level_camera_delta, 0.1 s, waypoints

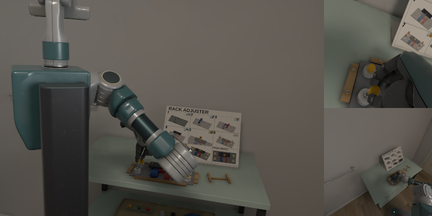R -74 537 1192, -24 96 11, 39 -1 92, 12, tips 15 33 125, 23 60 126, 6 61 126, -10 42 59, -21 40 54. Base. Camera 1478, 2 23 97, 100 -7 0

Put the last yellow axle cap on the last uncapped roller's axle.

R508502500500502500488t501508499i499496499m500496498r500499499l500501499 B500500500
